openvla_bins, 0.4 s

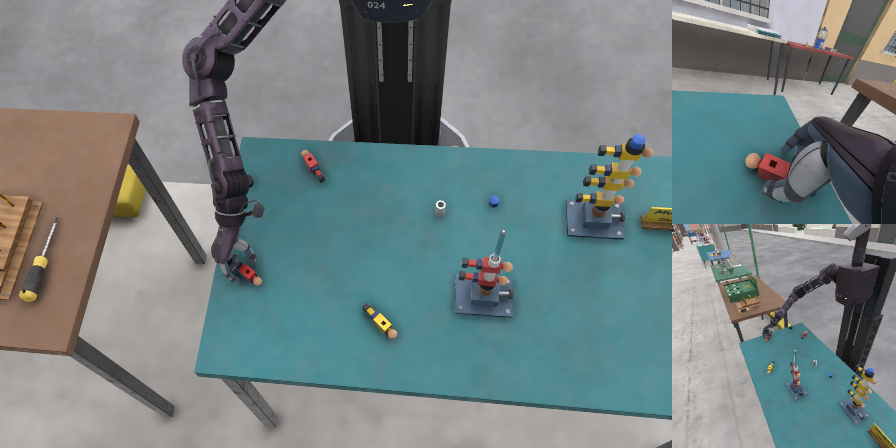R -204 102 1506, 42 66 62, -66 69 -29, 26, tips 12 13 104, 13 66 105, 5 37 63, -8 34 55, -18 34 49. Base. Camera 1394, -8 -45 -89

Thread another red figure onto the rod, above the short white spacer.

129 131 132 128 128 128 82 128 128 128 128 128 128 128 128 128 128 128 128 128 128 128 128 128 128
